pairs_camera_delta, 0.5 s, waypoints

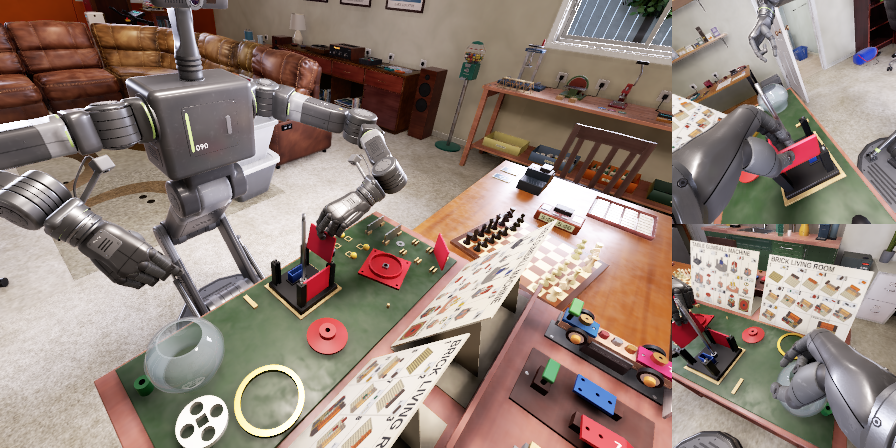R -315 80 598, 29 44 85, 78 41 -48, 14, tips 15 26 124, 15 68 126, 6 43 74, -10 41 66, -21 39 59. L -31 24 818, -43 71 56, 68 -16 72, 0, tips 16 -38 124, 23 -54 125, 7 -52 125, -10 -43 56, -22 -41 51. Base. Camera 680, 7 -80 -59

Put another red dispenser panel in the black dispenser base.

R: position x=+0 y=+0 z=+0 grip=+1 thumb thumb_x=+0 thumb_y=+0 thumb_z=+0 index index_x=+0 index_y=+0 index_z=+0 middle middle_x=+0 middle_y=+0 middle_z=+0 ring ring_x=+0 ring_y=+0 ring_z=+0 little little_x=+0 little_y=+1 little_z=-1 | L: position x=-5 y=+5 z=-3 rotation rx=+4.2 ry=+2.8 rz=-3.5 thumb thumb_x=+2 thumb_y=-15 thumb_z=-6 index index_x=-1 index_y=+7 index_z=-3 middle middle_x=-1 middle_y=+8 middle_z=-4 ring ring_x=+0 ring_y=+0 ring_z=+0 little little_x=+1 little_y=+1 little_z=+1
